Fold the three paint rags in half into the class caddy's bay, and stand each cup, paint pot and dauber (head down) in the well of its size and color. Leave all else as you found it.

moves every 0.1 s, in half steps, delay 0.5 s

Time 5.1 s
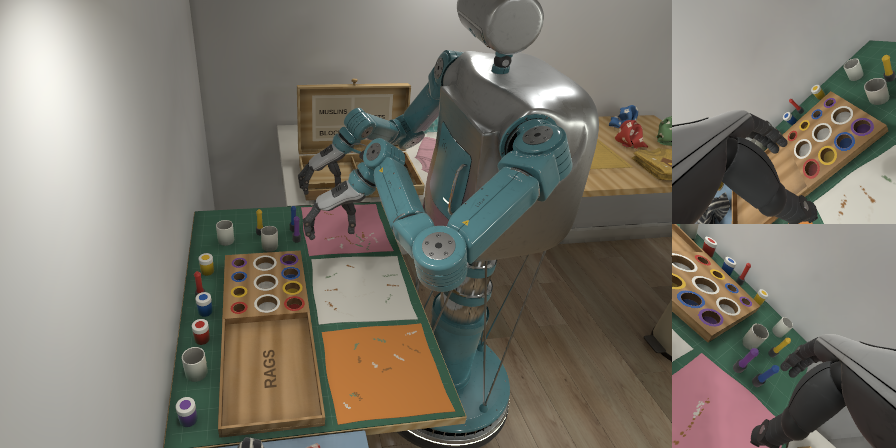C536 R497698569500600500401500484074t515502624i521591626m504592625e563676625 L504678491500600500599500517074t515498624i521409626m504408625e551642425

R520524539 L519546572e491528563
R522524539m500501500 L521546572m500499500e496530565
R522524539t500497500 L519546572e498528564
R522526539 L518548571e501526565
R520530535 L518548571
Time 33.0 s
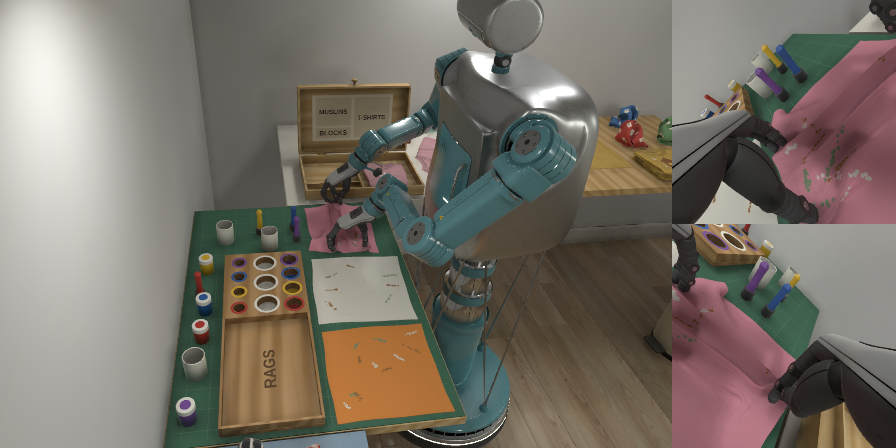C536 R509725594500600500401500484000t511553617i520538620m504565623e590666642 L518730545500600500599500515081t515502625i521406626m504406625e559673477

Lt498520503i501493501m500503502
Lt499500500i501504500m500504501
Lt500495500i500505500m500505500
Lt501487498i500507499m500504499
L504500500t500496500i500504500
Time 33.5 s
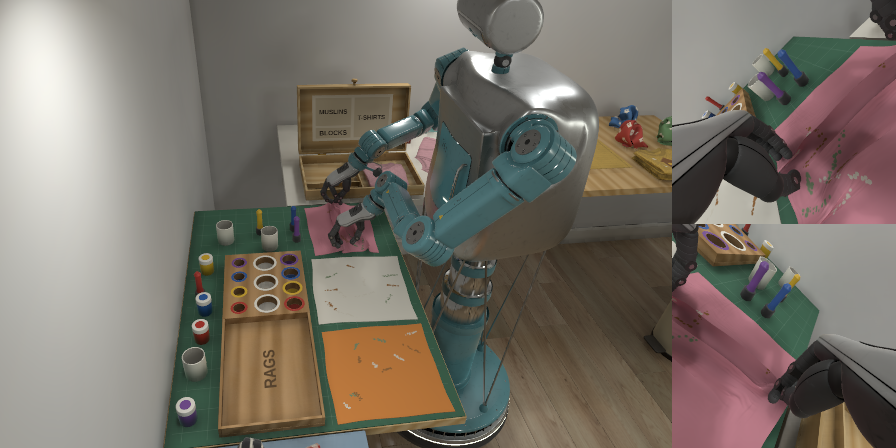C536 R509725594500600500401500484000t511553617i520538620m504565623e590666642 L517728545500600500599500515036t516473623i520425625m504419624e558673477

L506498499t500494499i500505499m500503499
L506498499t501482495i500513497m500507498
L504500500t500501500i500501500m500502500
L503502501t500495499i500503500m500502500
L503504501t499510503i500493502m500499502
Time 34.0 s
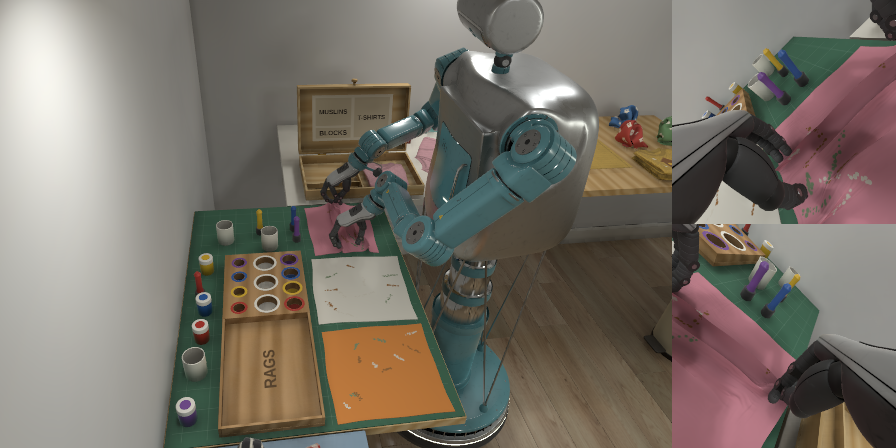C536 R509725594500600500401500484000t511553617i520538620m504565623e590666642 L517728545500600500599500515037t515478624i521427625m504425625e558673477

L500504500i500495501
L497504499i500494501
L495506498498498501500i500495501
L495508498i500496501
L496506500500500500500
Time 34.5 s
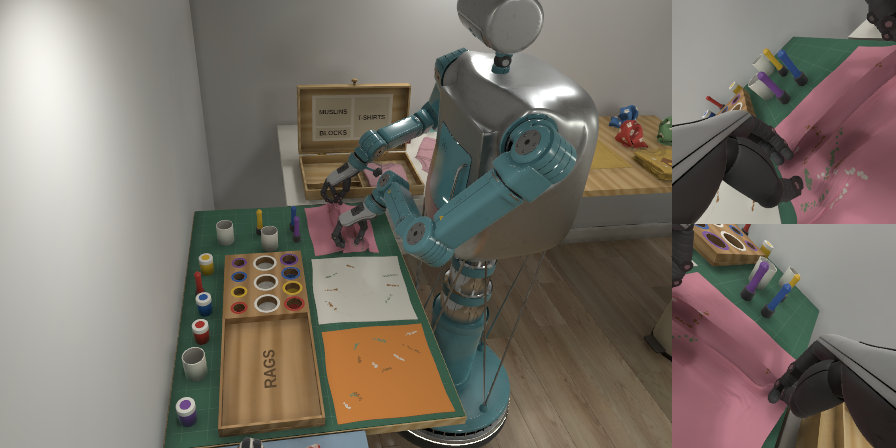C536 R509725594500600500401500484000t511553617i520538620m504565623e590666642 L519728545500600500599500515025t515471623i521433624m504429624e559673477

L493504499i500499500
L493504499i500501500
L493504499
hold
Lm500499500
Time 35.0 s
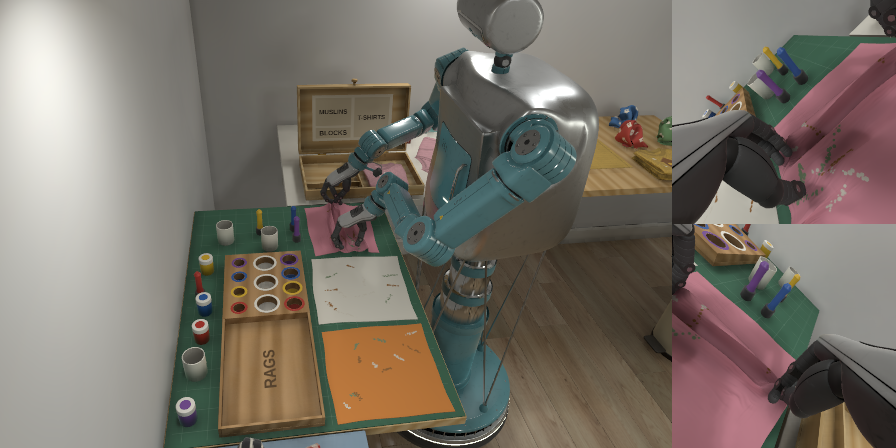C536 R509725594500600500401500484000t511553617i520538620m504565623e590666642 L518729545500600500599500516034t515477625i521427626m504429626e559673477

L500502500i500500499
hold
Lm499498500
L500502500
L500504500
hold
L499504498i500500501m500497501
hold
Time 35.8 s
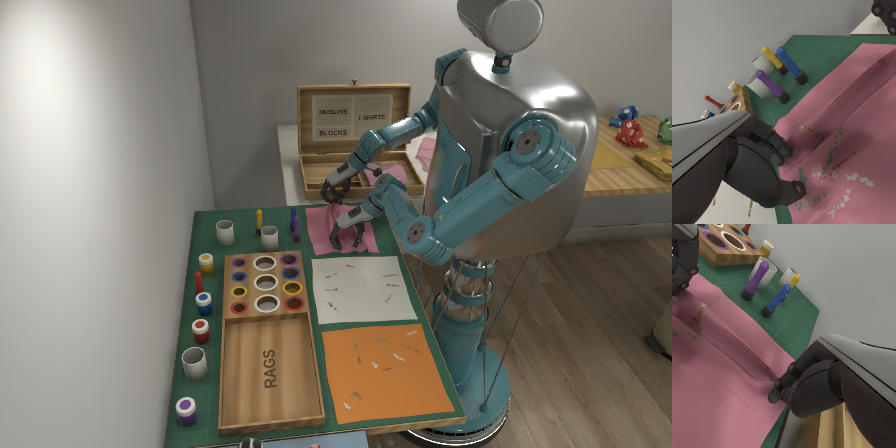C536 R509725594500600500401500484000t511553617i520538620m504565623e590666642 L517730545500600500599500515033t515477625i521429625m504430625e559673477

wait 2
Lt500495500i500504500m500502501
Lt500494500i500506500m500508501
Lm500510501
L502506499t500495500i500507500m500505500
Lt500495500i500506500m500501500
L504506500t500495500
L504504500t501489497i500509497m500506498
Lt503477491i499519493m501512496
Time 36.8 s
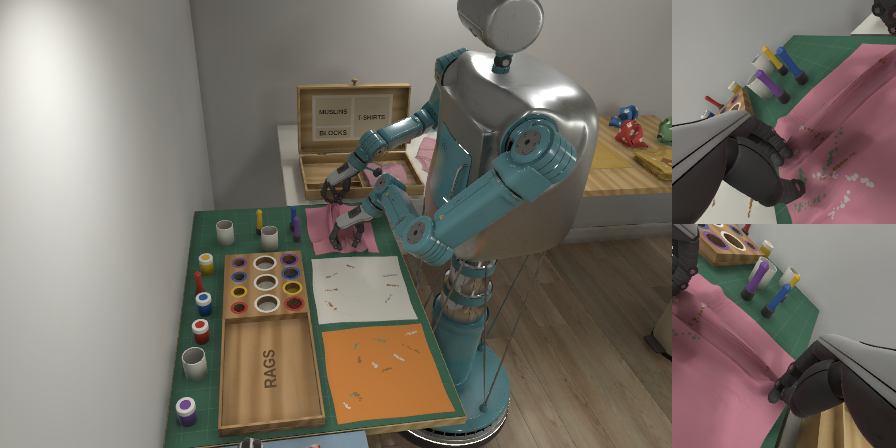C536 R509725594500600500401500484000t511553617i520538620m504565623e590666642 L516730545499600500599501515028t515474625i521431626m504431625e559673477

Lt503472487i499522491m501514495
Lt502483493i499512496m500508498
L500502500t501488495i500509497
L500504500t501491497i500507498m500502500
L500506500t500494498i500505498
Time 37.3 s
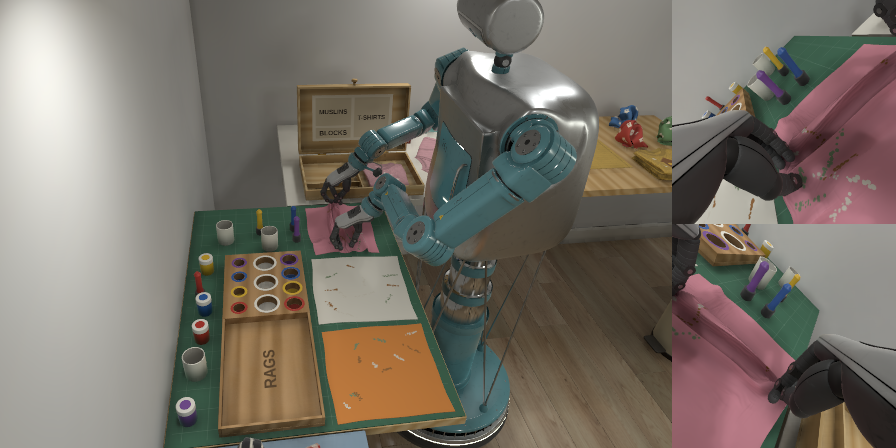C536 R509725594500600500401500484000t511553617i520538620m504565623e590666642 L516730545499600500599501515015t515466624i521437626m504436625e559673477

Lt500497500i500503500m500501501
Lt499500500i500502500m500500501
Lt499501500i500501500m500499501
L502504499t499501500
Lt500501501i500499500m500499501
Lt500502501i500499501
hold
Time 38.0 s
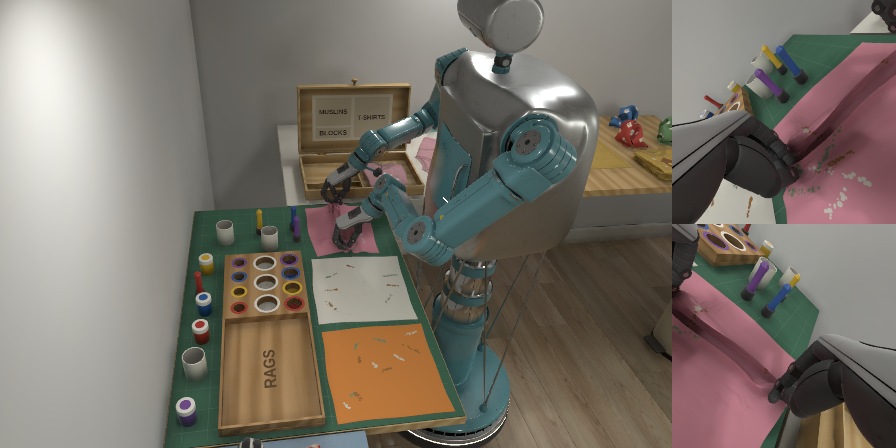C536 R509725594500600500401500484000t511553617i520538620m504565623e590666642 L517730545500600500599500515000t516460623i521445624m504445624e559673478

hold
hold
Lt500497499i500501499m500501500
Lt501493498i500504499m500502500
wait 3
R500498500 L502502499t500494498
R500494500 L502498499
R503490501 L500492500m500502500
R503488501 L500486500t501493498
R504484500 L500482500
R504482498 L500478500i499504498
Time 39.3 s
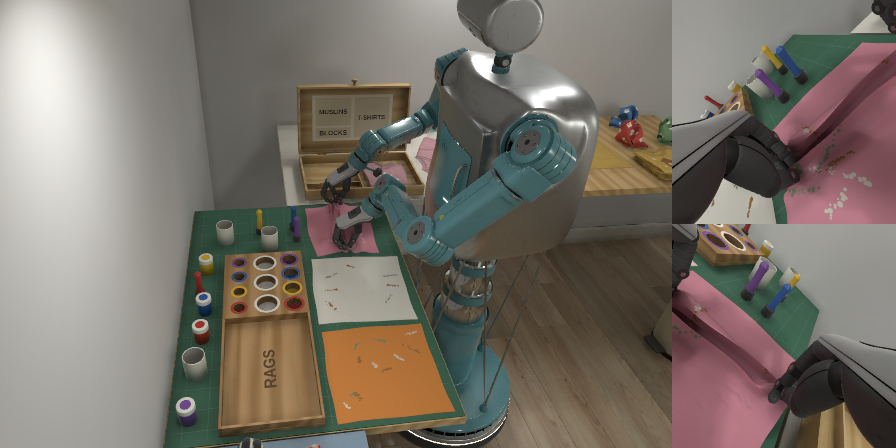C536 R509725594500600500401500484000t511553617i520538620m504565623e590666642 L516730545499600500599501515001t516461623i521446625m504446624e559673478

R503478501 L498474501
R503474501 L498470501m500502499
R503470501 L499466498499500498500
R502468499 L499464498t501493498i500504499
R500468500 L498462501
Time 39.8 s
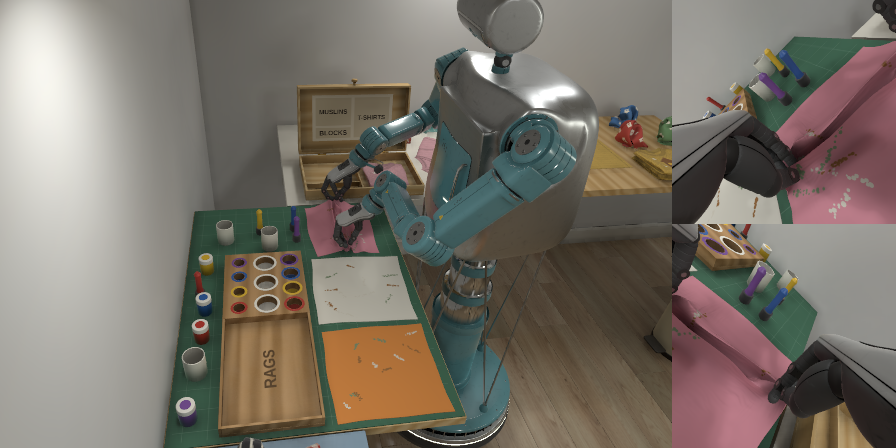C536 R510722594500600500401500484000t511553617i520538620m504565623e590665644 L517727545500600500599500515000t515461623i521446625m504446625e559673477

R500466500 L498462501e486488498
R499466498 L497462499e484486498
R499466498 L497462499e486488498
R498468496 L497462497e481482496
R498468496 L498462496e473474494
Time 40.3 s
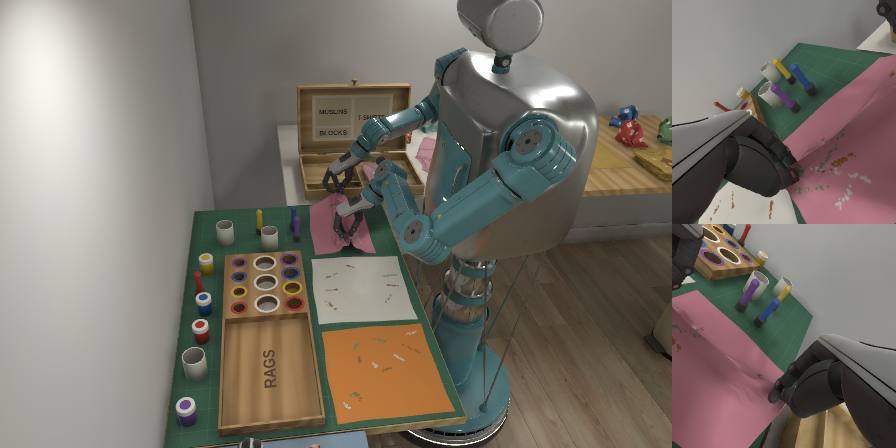C536 R511715594500600500401500484000t511553617i520538620m504565623e590663646 L516719544501600500599499515000t515461623i521446625m504446625e557671476

R498468496 L498462496e475476494
R498466496 L498464495i500505498e475476494
R498466495 L496462495e471470493
R498468495 L495464494e470464491
R498472495 L498466495e475468494
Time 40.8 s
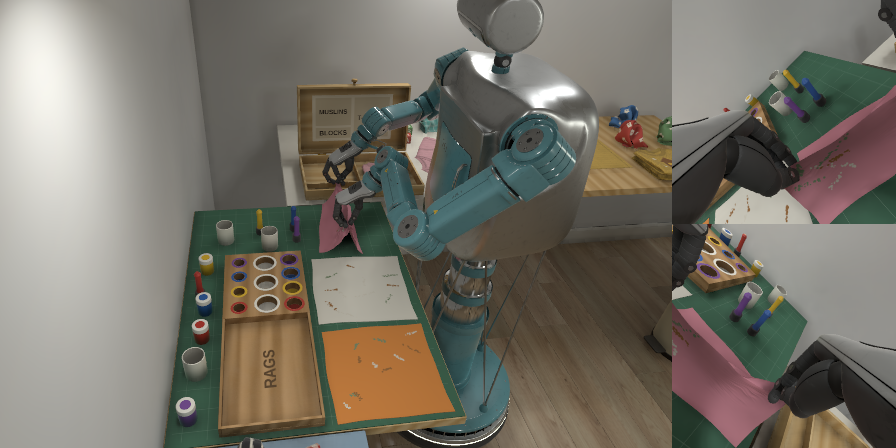C536 R510706593500600500401500484000t511553617i520538620m504565623e588660648 L516708544500600500599500515000t515461624i521446625m504446625e553668476

R498474496 L498470495e480474494
R498478496 L498476496e482478495
R498482496 L498480496e485480496
R499488498 L498484496e488482497
R499490498 L499490498e489484496
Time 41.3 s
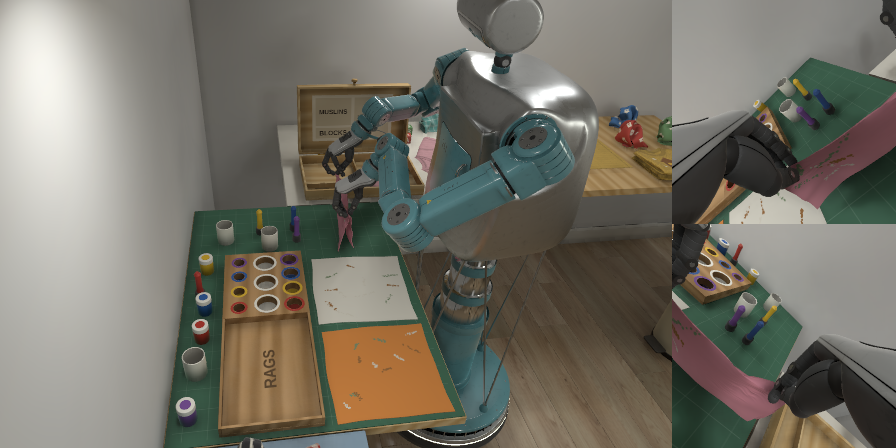C536 R510697592500600500401500484000t511553617i520537620m504565623e584659649 L515698543500600500599500515000t515461624i521446625m504446625e545660474

L500496500e493490499
hold
hold
hold
hold
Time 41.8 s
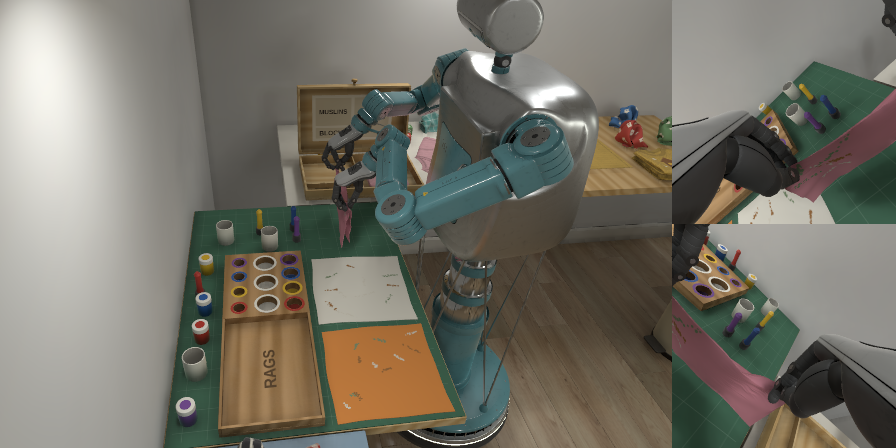C536 R510692591500600500401500484000t511553617i520537620m504565623e581658650 L515693542500600500599500515000t515461624i521446625m504446625e541654473

hold
hold
hold
hold
hold
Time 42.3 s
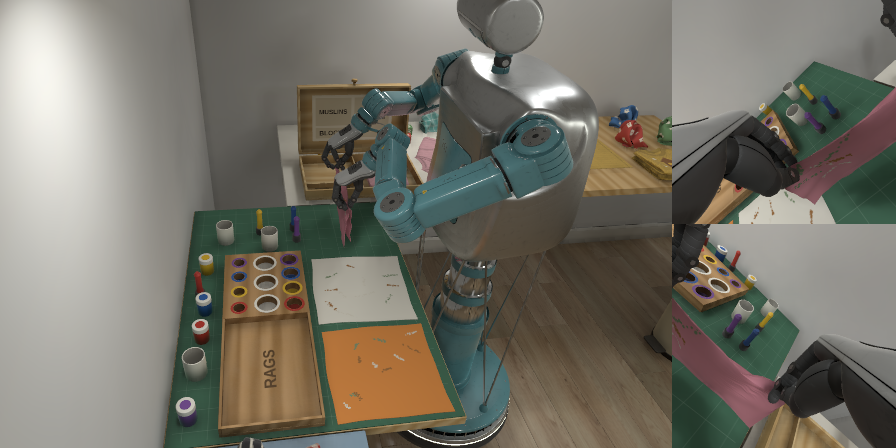C536 R509692591500600500401500484000t511553617i520537620m504565623e580658650 L515693542501600500599500515000t515461624i521446625m504446625e540653473

hold
hold
hold
hold
hold
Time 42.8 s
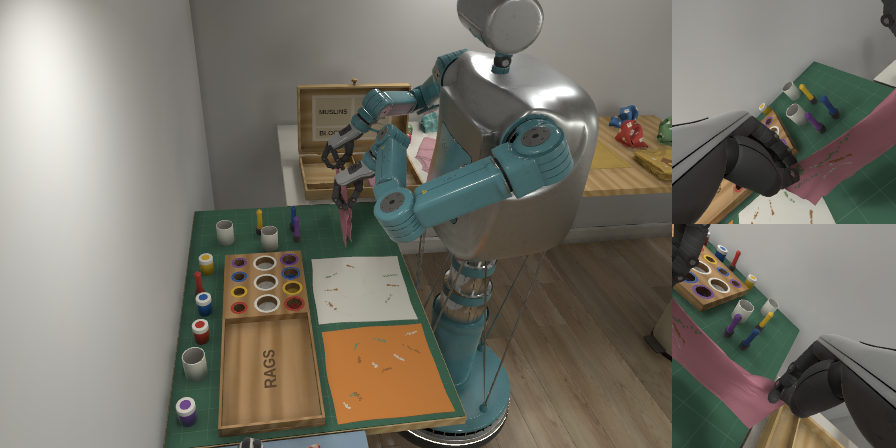C536 R509692591500600500401500484000t511553617i520537620m504565623e580658650 L515693542501600500599499515000t515461624i521446625m504446625e540653473

hold
B500504500
B500514500
B501527499
B501540499
B501550499
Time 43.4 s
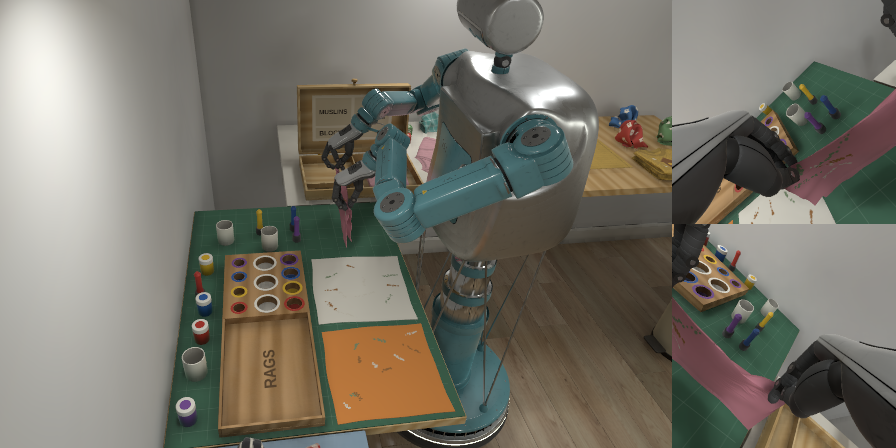C536 R510692591500600500401500484000t511553617i520537620m504565623e580658650 L515693542501600500599499515000t515461624i521446625m504446625e540653473

B501557499
B502560499
B502559499
B501555499
B501549499
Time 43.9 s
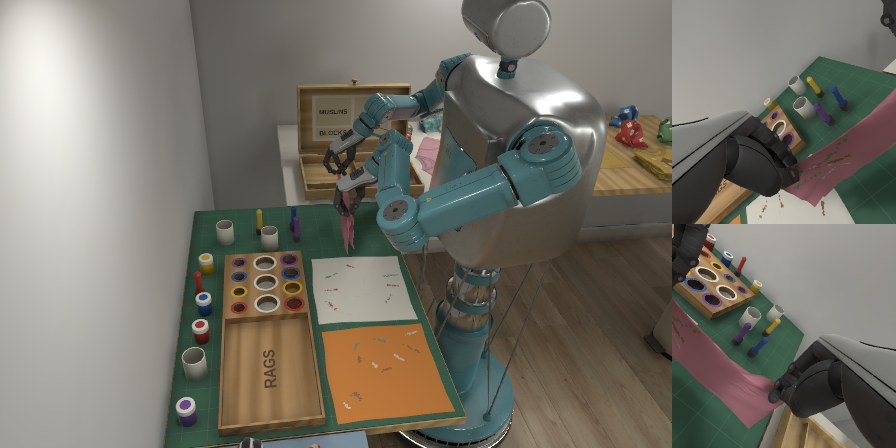C536 R511692581500600499401500485000t511553617i520537620m504565623e582658639 L516693532501600499599499515000t515461624i521446625m504446625e541653462

B501540499
B501528499
B500514499
hold
hold
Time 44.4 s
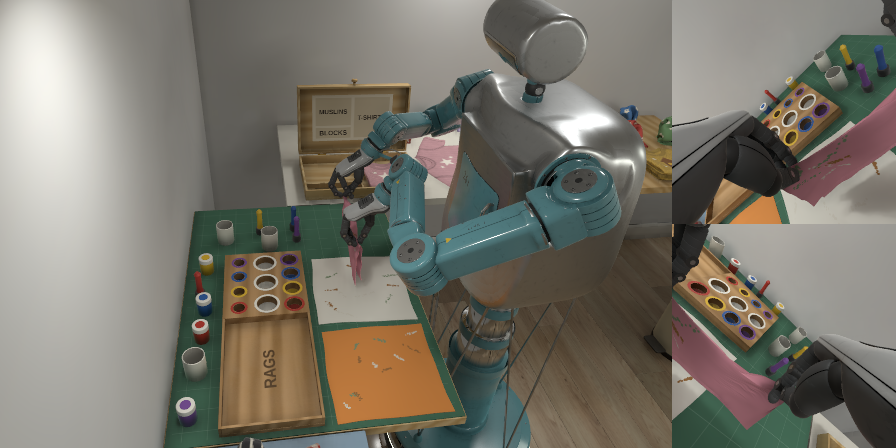C536 R516692549500600500401500485000t511553617i520537620m504565623e587658608 L520693500501600500599499515000t515461624i521446625m504446625e546653431

hold
hold
hold
hold
hold
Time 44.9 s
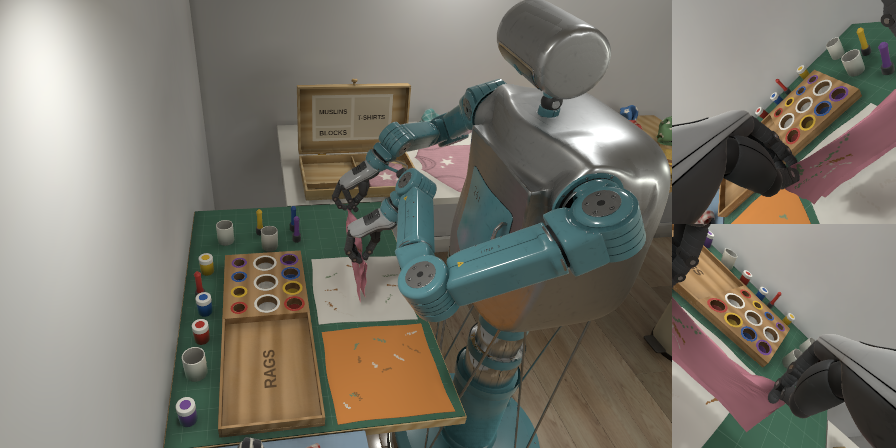C536 R518692536500600500401500485000t511553617i520537620m504565623e589658594 L523693487501600500599499514000t515461624i521446625m504446625e547653418

hold
hold
hold
hold
hold
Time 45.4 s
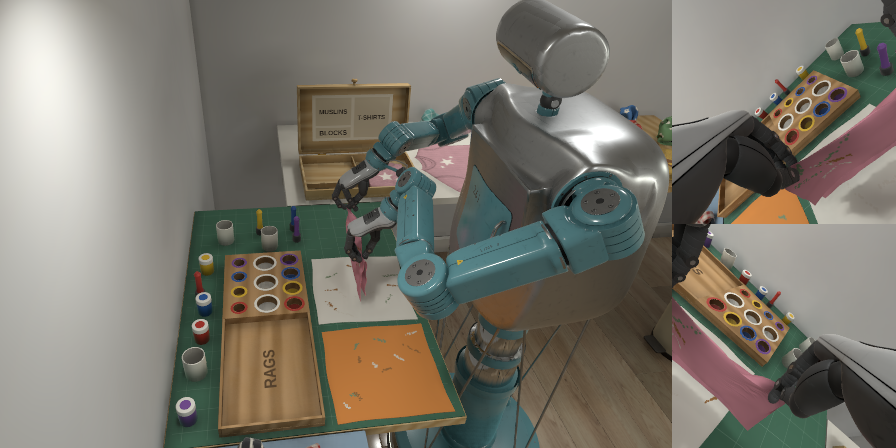C536 R518692537500600500401500485000t511553617i520537620m504565623e589658595 L522693487501600500599499514000t515461624i521446625m504446625e547653418

R498498495 L497498493
R494496487501500502500 L496494486501500502500
R490494478499500503500 L492492477499500503500
R490492472500500504500 L491490471500500504500
R486490464500500504500 L487488462500500504500
R485488456498500505500 L484486455498500505500
R481486447499500507500 L481482447499500507500
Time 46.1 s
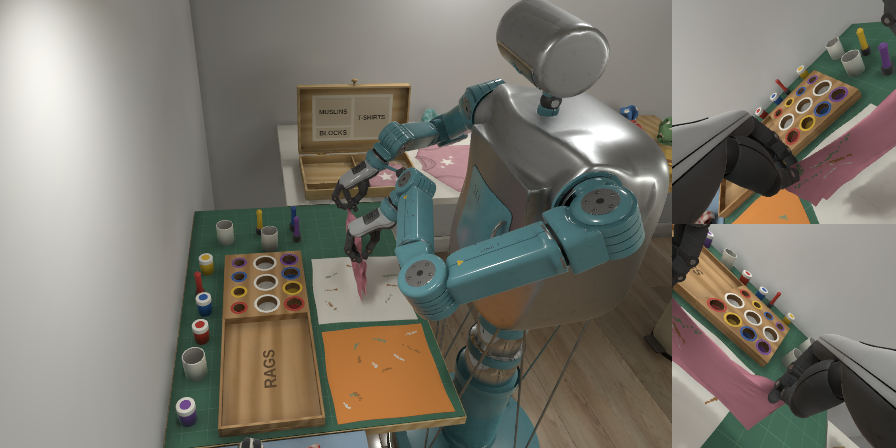C536 R518692536500600500401500485000t511553617i520537620m504565623e589658594 L522692486500600500599500514000t515461624i521446625m504446625e547653418

R478482442499500507500 L478480442499498507500
R475482439499498507500 L477480438499498507500e500480441
R475484439499498507500 L476482436499500507500
R476486441500500509500 L474484437499500507500
R475488439500500509500 L475486439499500507500
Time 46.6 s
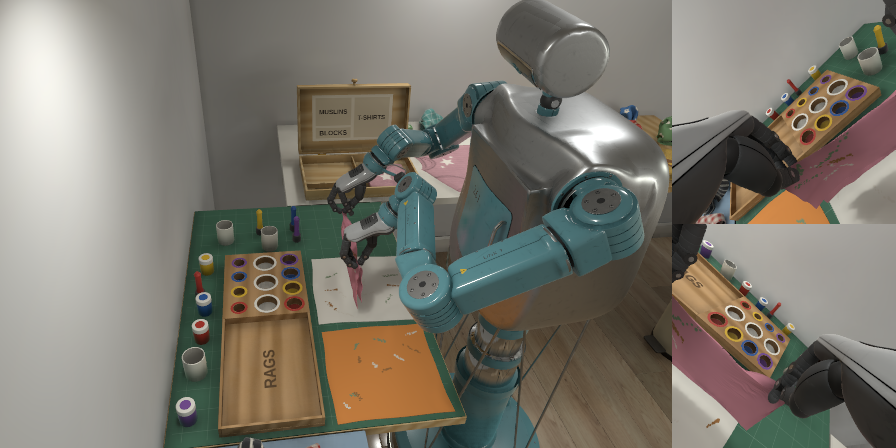C536 R514689527496600499401496485000t511553617i520537620m504565623e582665588 L519689477496600499599504514000t515461624i521446625m504446625e547652409

R473490440499500507500 L473488440499500507500
R471492441499500507500 L471490439499500507500
R469494440497500508500 L469494440499500507500e517480444
R469494440497500508500 L471496439499500507500e519480445
R469496440499500507500 L469496440499500507500e524482450
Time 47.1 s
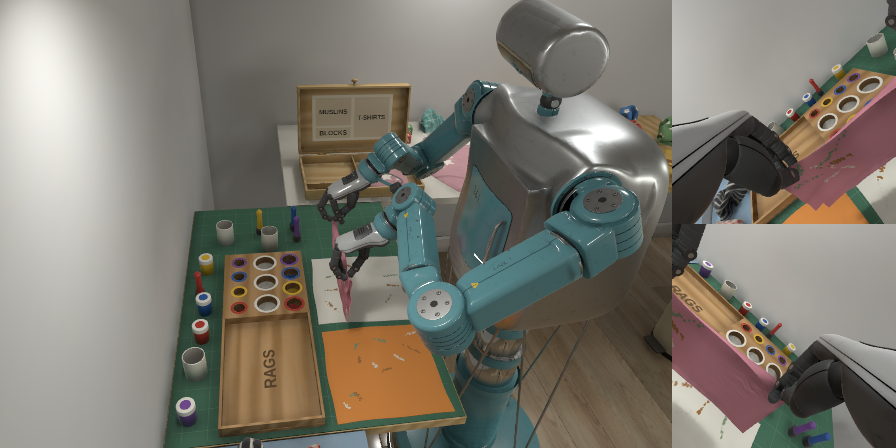C536 R507685511489599499402489485000t511553617i520537620m504565623e570673573 L512684460489599498598511515000t515461624i521446625m504446625e548648394

R467498440499498507500 L467496440499500507500e525486454
R467500440499498507500 L467498440499500507500e525486458
R466500443499500507500 L467502440499498507500e526488460
R467500440499500507500 L465500441499500507500
R467500440499500507500 L468500442499500507500
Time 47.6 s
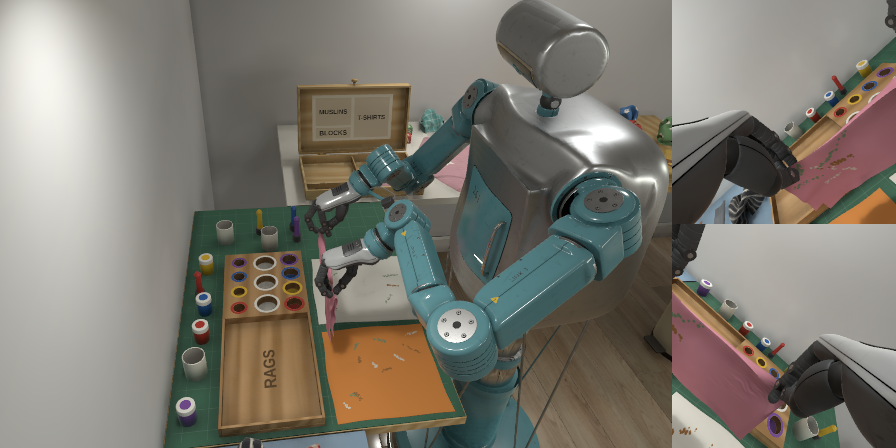C536 R499683495483598497403482485000t511553617i520537620m504565623e560677558 L504682444483599497597517515000t515461624i521446625m504446625e552643379

R465500441499500507500e472488458 L465500441501500506500
R464502444498500505500e462476469 L463502442501500506500
R460502445498500505500e465476470 L460502444499500507500
R458504449499500507500e475482463 L459502448499500507500
R455506452499500507500e480484461 L455504452498500505500
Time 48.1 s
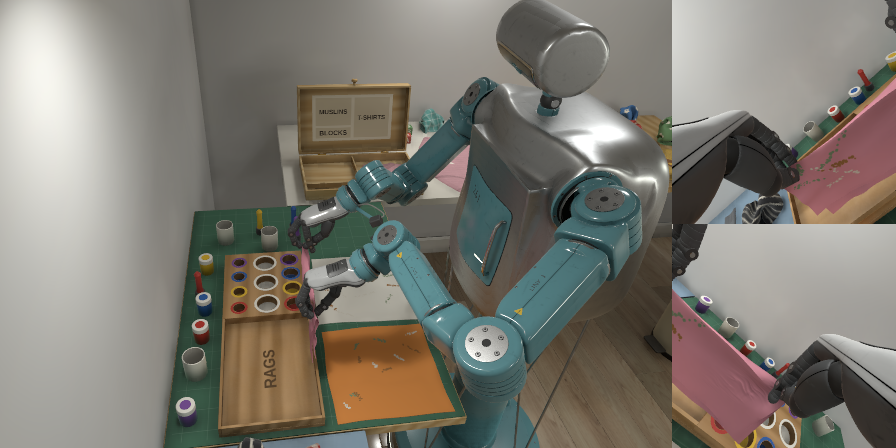C536 R490683479477597497404477485000t511553617i520537620m504565623e553677544 L495682429477597496596524515000t515461624i521446625m504446625e559640368

R450506457498500505500 L450506457500500504500
R446508463498500505500 L445510461500500504500
R442510469498500505500 L442512469500500504500
R442512478 L443512480500500504500
R444512488499500503500 L446510487500500504500e477498521
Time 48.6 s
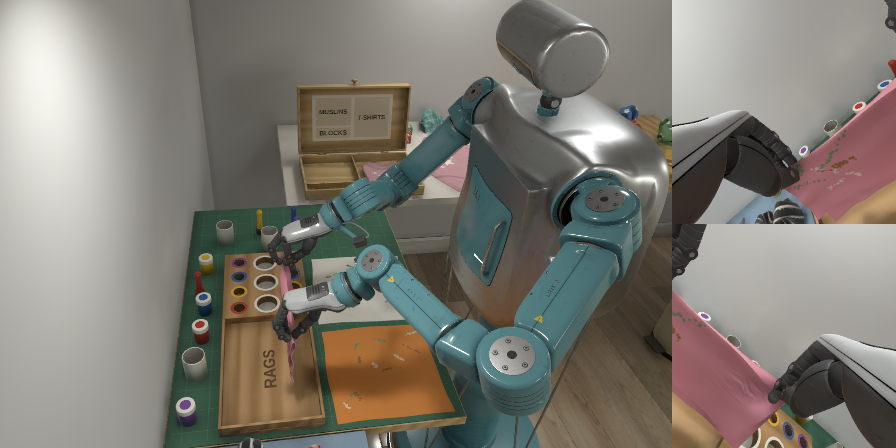C536 R479684464472596496405471485000t511553617i520537620m504565623e545672533 L484682414471596496595529514000t515461624i521446625m504446625e565637361

R450510492499500503500 L449510490
R455510492 L455508492499500503500
R462510493499498503500 L463510495
R465508496 L467508495
R472506497499500503500 L472506495
